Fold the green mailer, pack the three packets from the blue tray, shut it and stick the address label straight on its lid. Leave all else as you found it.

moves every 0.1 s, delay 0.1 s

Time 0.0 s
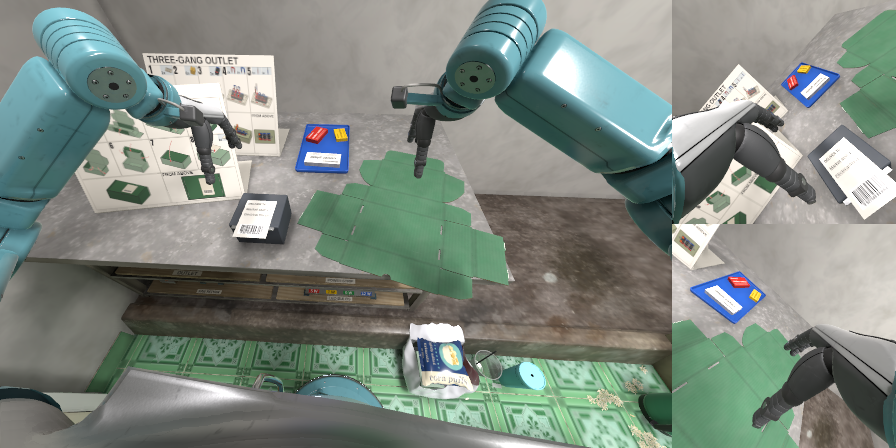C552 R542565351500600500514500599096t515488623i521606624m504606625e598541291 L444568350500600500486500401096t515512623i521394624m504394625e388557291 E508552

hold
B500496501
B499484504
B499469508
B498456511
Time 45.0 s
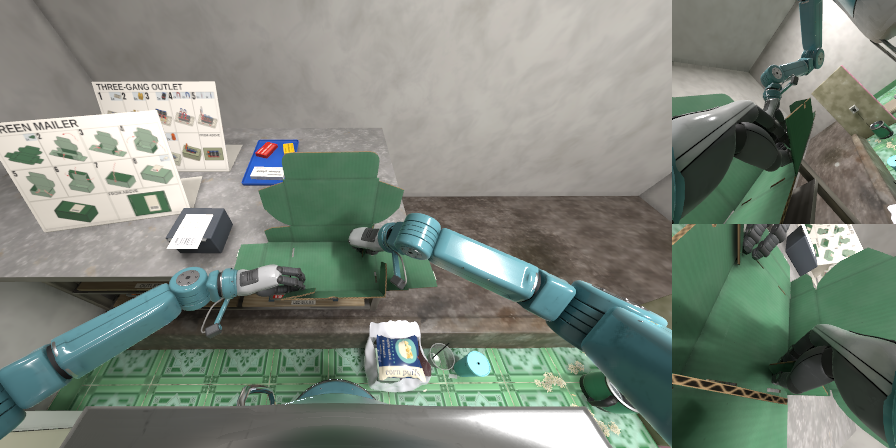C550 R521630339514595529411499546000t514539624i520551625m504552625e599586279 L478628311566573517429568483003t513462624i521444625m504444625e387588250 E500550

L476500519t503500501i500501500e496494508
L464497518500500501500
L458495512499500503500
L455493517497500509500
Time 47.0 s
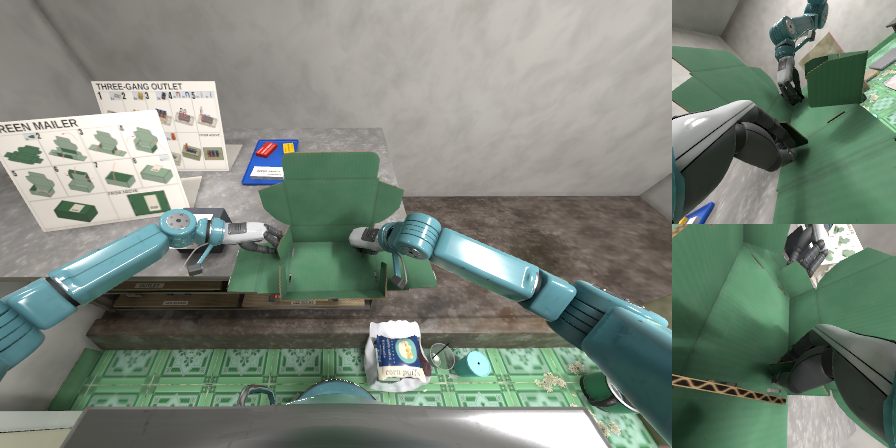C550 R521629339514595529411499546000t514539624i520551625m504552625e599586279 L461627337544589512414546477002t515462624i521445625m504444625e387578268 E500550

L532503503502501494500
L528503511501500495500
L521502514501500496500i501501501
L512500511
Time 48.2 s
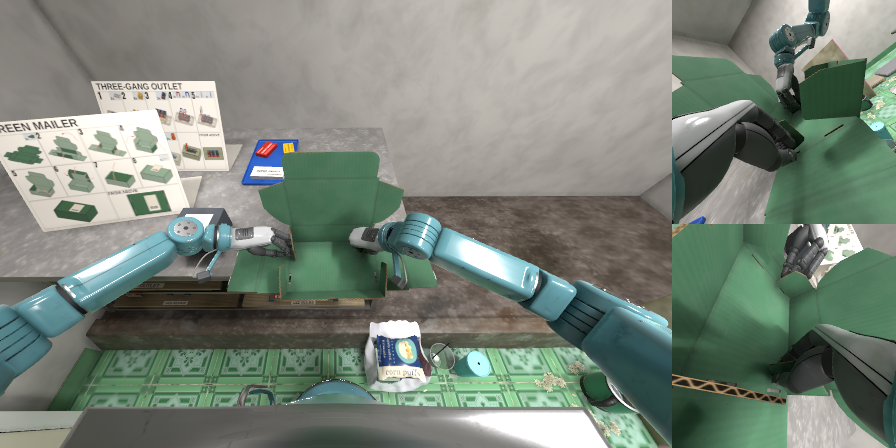C550 R521629339514595529411499546000t514539624i520551625m504552625e599586279 L464626335547587513416549478003t515462624i521445626m504443626e387579267 E500550

L493498504
hold
hold
L498500499500499499500t500501501i500499500m500499500
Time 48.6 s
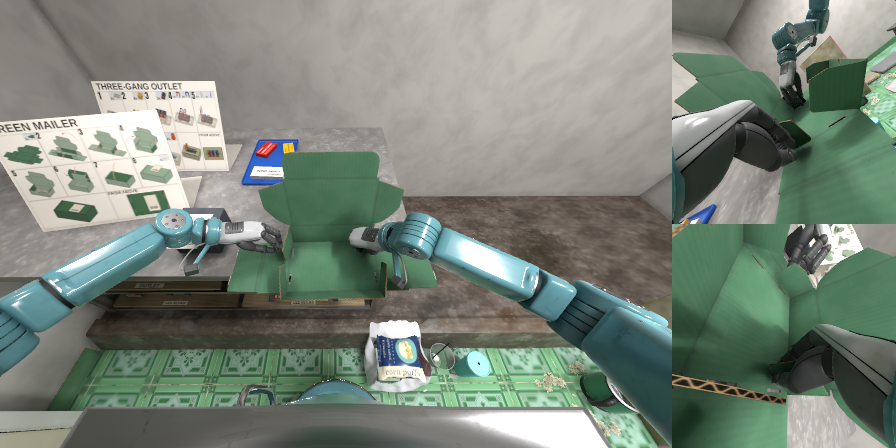C550 R521629339514595529411499546000t514539624i520551625m504552625e599586279 L459625337545589512414546478002t515462624i521445626m504444626e386577268 E500550

L485495485503495490500t500506501i500493500m500494500e486500473
L471491471507491480500t500512501i500488500m500488500e478501449
L467492463510488477500t500516500i500484500m500487499
L473498463510486478500t500518500i500482500m500486500
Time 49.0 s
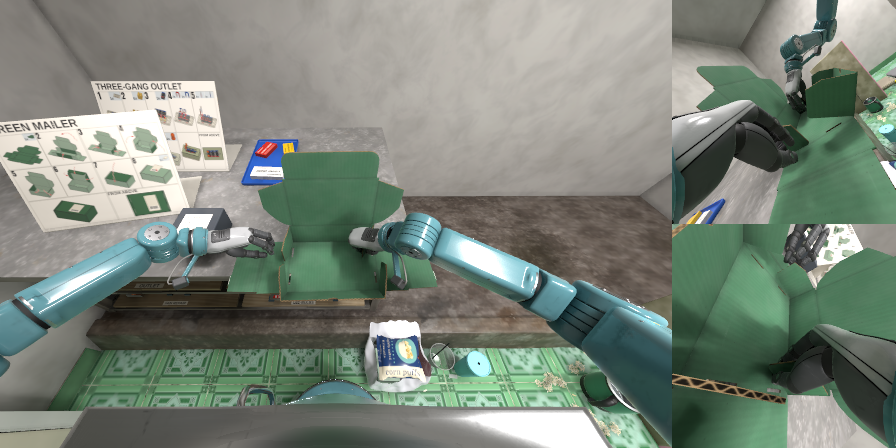C550 R521629338514595529411499546000t514539624i520551625m504552625e598586279 L456623333552584516420555475008t515465625i521442626m504441626e381577257 E500550

L479504462510485480500t500519500i500481500m500484500
L483511461511483482500t500519500i500481500m500482501
L487517459512481483500m500484500
L489522455513478483500t501508499e556538426
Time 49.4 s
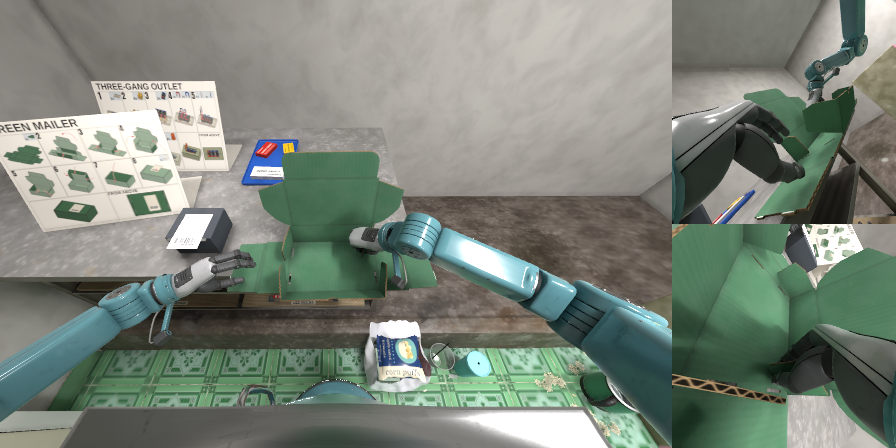C550 R521629339514595529411499546000t514539624i520551625m504552625e599586279 L445622316569558543449581472055t515488625i521417626m504420626e381583230 E500550

L489529449513476483500t502510499e575538430
L490538457512478486500e578535457
L494548474508485490500t500503500e568533494
L499553491504492494500e551531524
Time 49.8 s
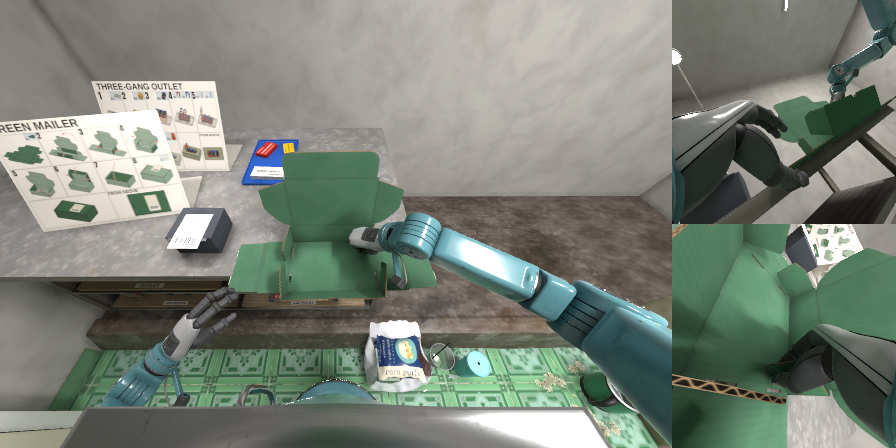C550 R521629339514595529411499546000t514540624i520551625m504552625e599586279 L440632298561532573478595477071t515496624i522410626m504410626e408598205 E500550

L502554502e535527544
L503542505t500499500e520518543
L503521504
hold
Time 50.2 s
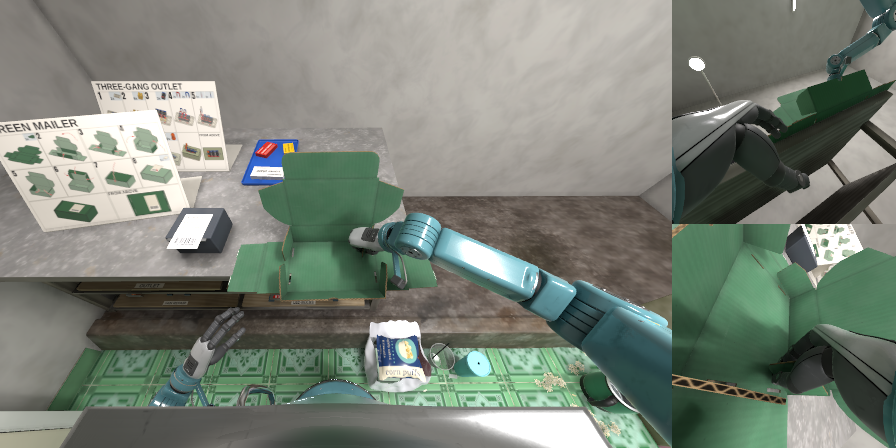C550 R521630338514595529411499546000t514539624i520551625m504552625e599586279 L439652296557525578485597480072t515497624i522410626m504410626e424609219 E500550

hold
hold
L501499520
L502495536500501500500
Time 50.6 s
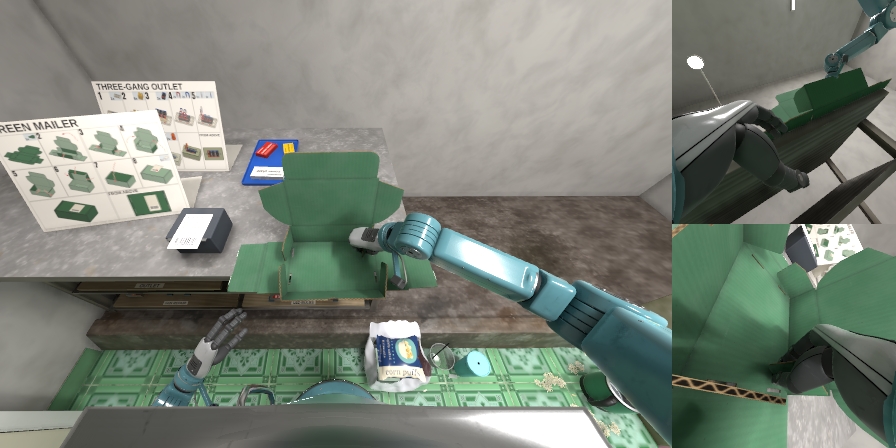C550 R521630339514595529411499546000t514539624i520551625m504552625e599586279 L440654296557526578485597479071t515497624i522410626m504410626e424609220 E500550

L502487536
L501480524
L500474512498500498500
L502471504496499496500m500499500e499495473
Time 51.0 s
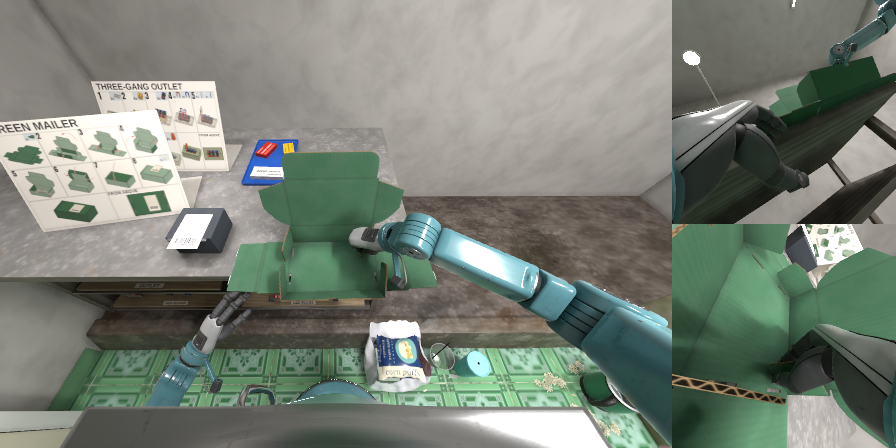C550 R521630338514595529411499546000t514539624i520551625m504552625e599586279 L440650308558526577484597480071t515497624i522410626m504410626e424610225 E500550

L507469500491498490500
L512469498485496483500
L516472498482495479500
L519476499482495478500
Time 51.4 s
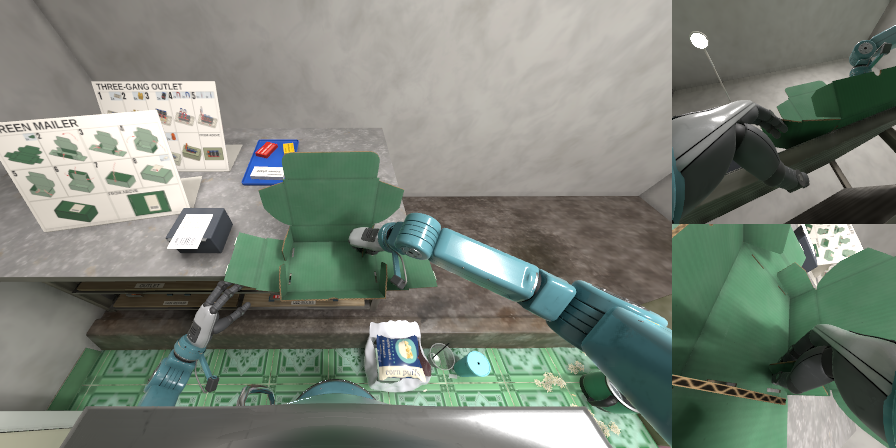C550 R521630339514595529411499546000t514539624i520551625m504552625e599586279 L443636309560528575498594466071t515497624i521411626m504410626e426607211 E500550

L519478499482496478500e512490472
L518480499482496478500i500498499e507488474
L517482499481497478500e504488477
L516484499481498478500e507489480
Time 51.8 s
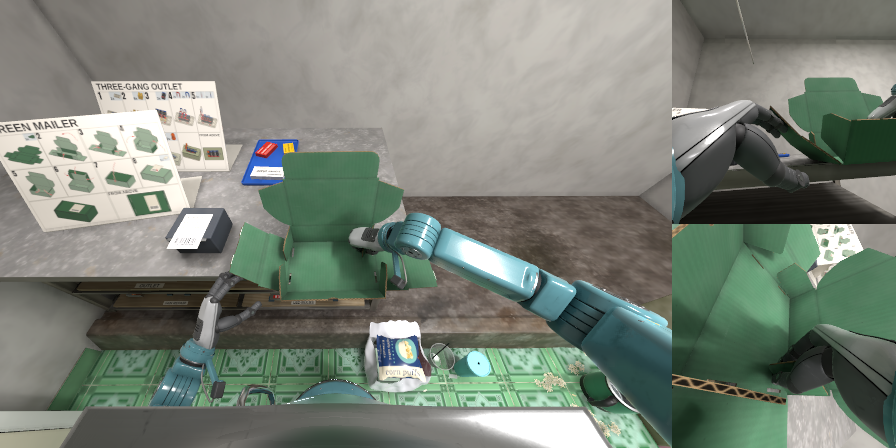C550 R521630339514595529411499546000t514539624i520551625m504552625e599586279 L451627308564528571529577443071t515497624i521411626m504409626e431603199 E500550

L515485498482498478500i500497500e505490483
L516485498485498479500e506492486
L522489500497497483500e527499495
L527493503510496489500e542506506
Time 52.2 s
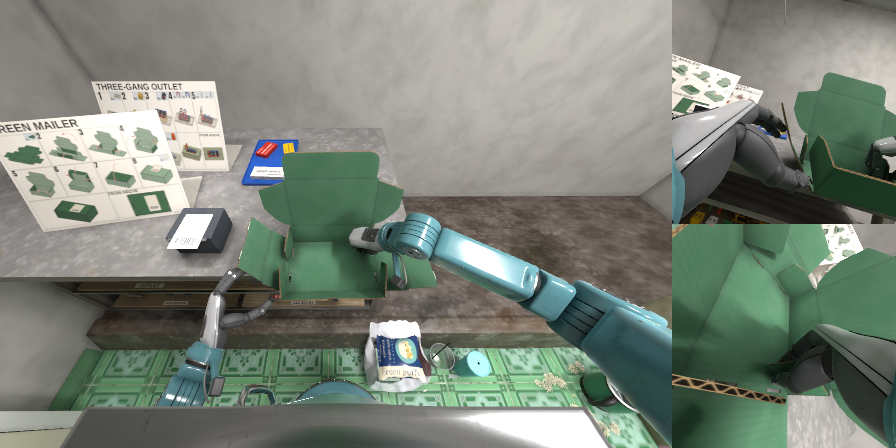C550 R521630339514595529411499546000t514539624i520551625m504552625e599586279 L458620307570525567551547428072t515497624i520409625m504409626e433599191 E500550

L524494509514502498500i501501500
L517492515513511507500
L511491517512517512500
L509491514511520515500i501501500
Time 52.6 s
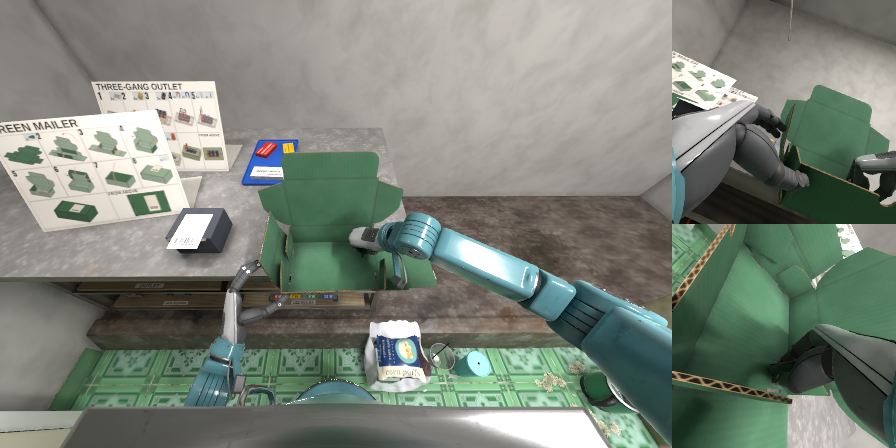C550 R521629339514595529411499546000t514539624i520551625m504552625e598586279 L467616310574511566551555434073t514497624i521408625m504409626e440602197 E500550

L509491510509520518500t501499500i501501500
L509492508507519521500e453500528
L511494506503515524500i500501501e451493525
L512496505499511525500t501497501
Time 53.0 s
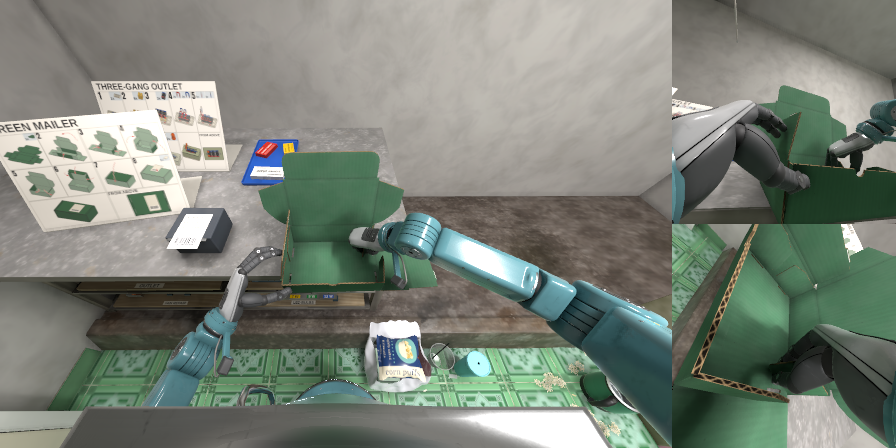C550 R521630339514595529411499546000t514539624i520551625m504552625e599586279 L471613313585520548521571432074t515499624i521409625m504409626e421605209 E500550

L511498504496507525500i500502501
L511501504495505525500t500496501
L510502503495502521500i500499500
L506503503496500517500t499492500i500502500m500503500
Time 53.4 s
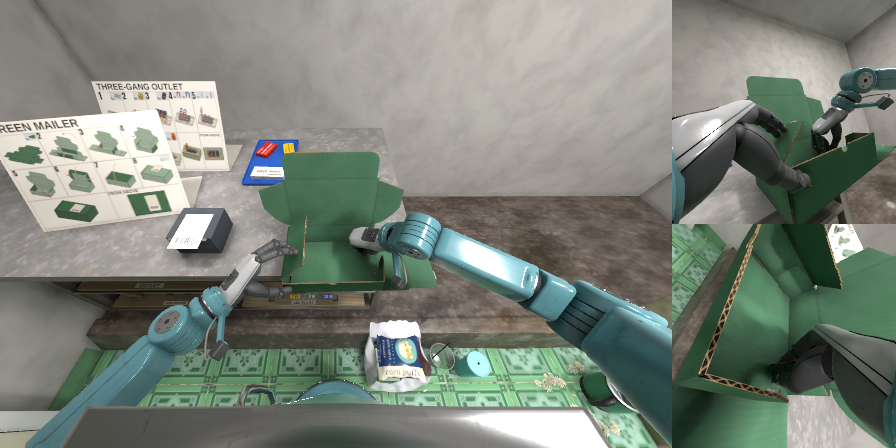C550 R521630339514595529411499546000t514539624i520551625m504552625e599586279 L476612314577555533481569430073t516498625i521410626m504409625e394595224 E500550

L504504503496499514500t499486500i500506500m500505500e466454560
L502506503495499514500t500482500i500509500m500506500e482464548
L502507503494499515500t500487500i500506500m500505500
L503507503494498517500i500504499m500507499
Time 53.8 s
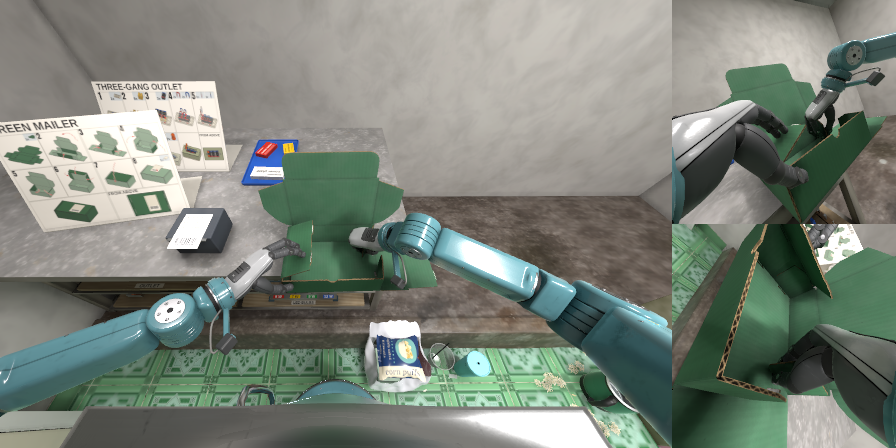C550 R521630339514595529411499546000t514539624i520551625m504552625e599586279 L477613314564570531469561427065t516492625i521413626m504410625e378577248 E500550

L503507502494497519500t499497499m500507499e503481539
L499505496499499521500t498499500m500506500e503483531
L494502489507504523500t498502499i500498500
L491501487509512518500t498501499i500500501m500507500e493482504
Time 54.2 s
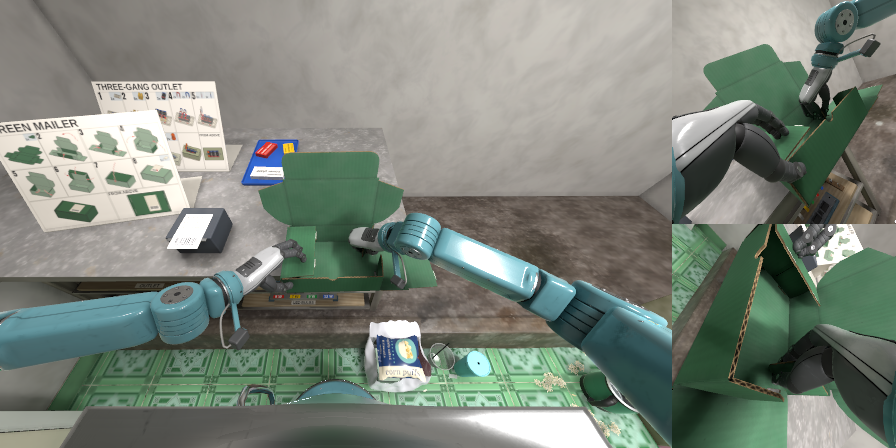C550 R521630339514595529411499546000t514539624i520551625m504552625e598586279 L476616314540587529457546422053t517484625i521419625m505413625e378568262 E500550

L489501491505521509500t499507500i500497500m500501500e488465504
L490501500501527504500t499512500i500492500m500494500e490457510
L493502509499528502500i500491499m499491500e496461516
L497502516499528500500t500507500i500492500m499492500e504471522
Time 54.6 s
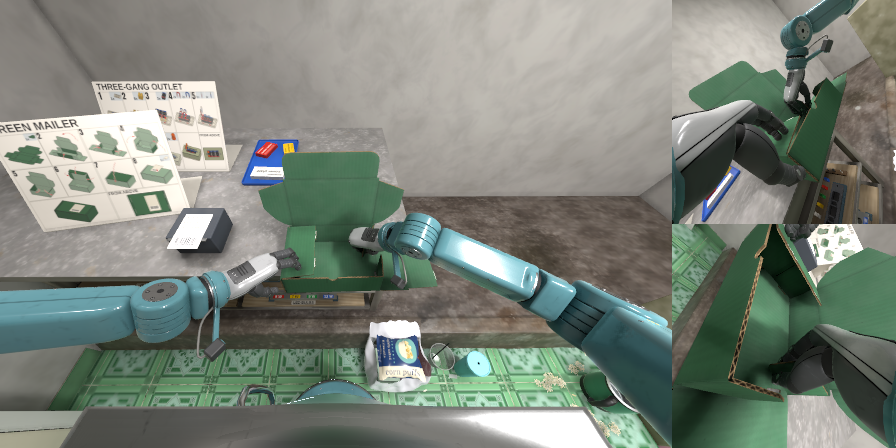C550 R521629339514595529411499546000t514539624i520551625m504552625e599586279 L472615311532590529432543441060t515490624i521414625m504415625e374556265 E500550

L499502522499529500500i500496500
L500504527499530501500i500501500m500497500
L502505531499530501500i500503500e521513528
L502505524499523501500m500500501e519517522
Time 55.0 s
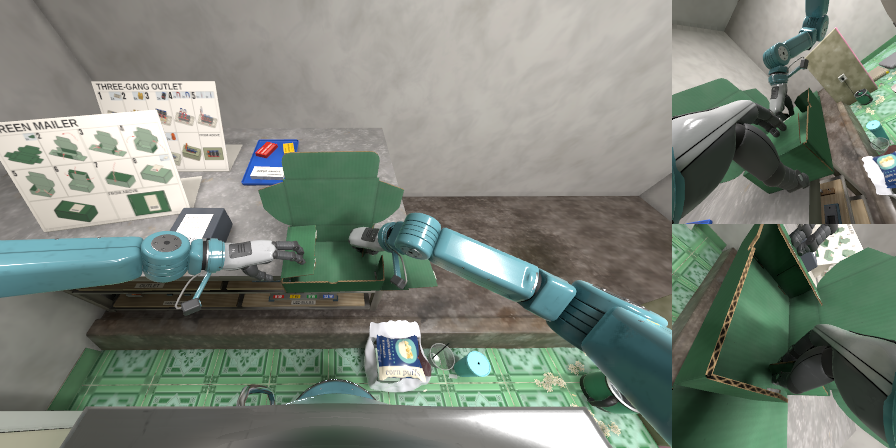C550 R521629339514595529411499546000t514539624i520551625m504552625e599586279 L471616318541590513414543474075t515497624i521407625m504407625e378548274 E500550

L501504512499511501500i500502500m500501501
Lm500503501
hold
Lm500504500
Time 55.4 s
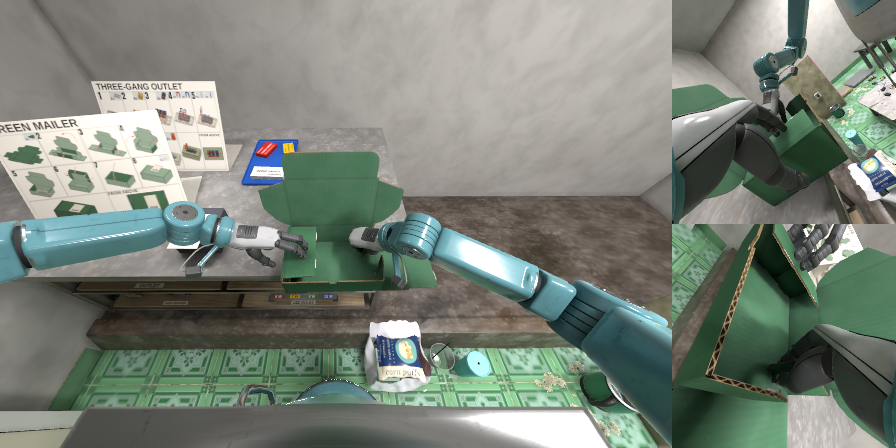C550 R521629339514595529411499546000t514539624i520551625m504552625e599586279 L471617324542590504410543493074t515497624i521409625m504406626e383553280 E500550

L501502506500502500500t500495500i500507500m500505500
L503502515500505500500
L504502516500506500500m500505500e512510511
L504502509t500496500i500506500m500505500e508509506
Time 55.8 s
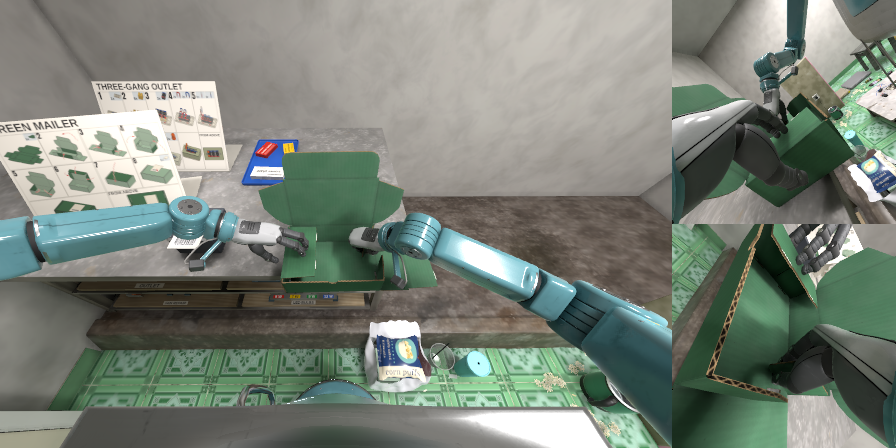C550 R521630339514595529411499546000t514539624i520551625m504552625e599586279 L472617328543590502410543497066t515493624i521415625m504410626e385554282 E500550

L503502503499501502500t500496500i500506500m500505500e503505501
L503502502t500496500i500506500m500505500e502503501
L503502501500500502500t500496500i500505500m500505500e501502500
L502502501t500496500i499505500m500505500e501502500
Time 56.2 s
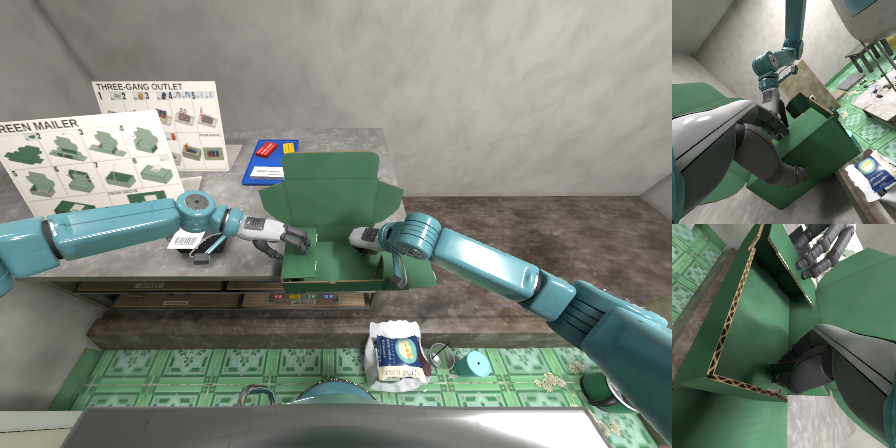C550 R521630339514595529411499546000t514539624i520551625m504552625e599586279 L474617329542591500409542499057t515489624i522419625m504415626e387556284 E500550

L502501501500500501500t500496500i499505500m500505500e501502500
L503502501500500502500t500496500i499505500m500505500e501502501
L503502501500500503500t500496500i500499500m500500499e502499503
L502504502500500505500t500496500i500498500e502495504
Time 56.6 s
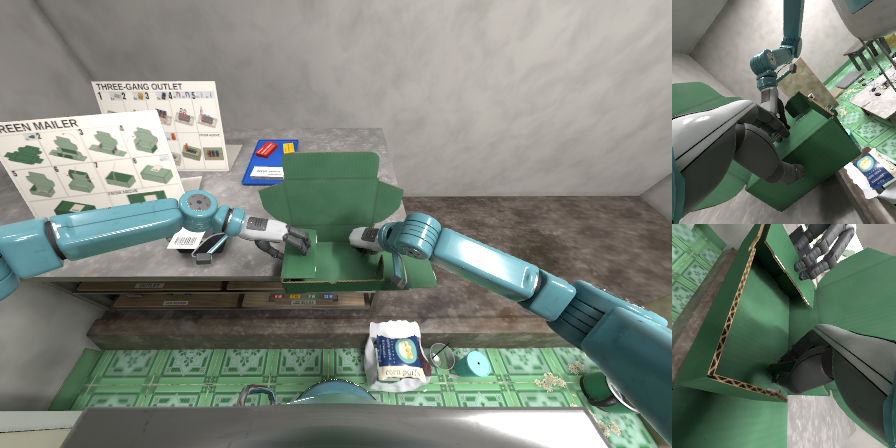C550 R521630339514595529411499546000t514539624i520551625m504552625e599586279 L474617329540592501408540499049t515485624i521423625m504420626e387557284 E500550

L501506502500500508500t500494499i500504499m500503499
L501508501499500510500i500506500
L500510501499500511500t500497500i500507500
L500511501500500512500t500496500i500506500m500503500
